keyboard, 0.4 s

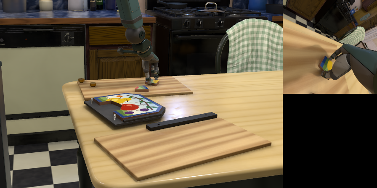R 57 426 1586, 16 98 -9, 49 0 87, 28, tips 15 17 124, 15 76 125, 6 45 63. Base. Camera 1198, 1 29 96, 100 -2 0

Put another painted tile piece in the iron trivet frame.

> a2 k6 q20 l17 x15
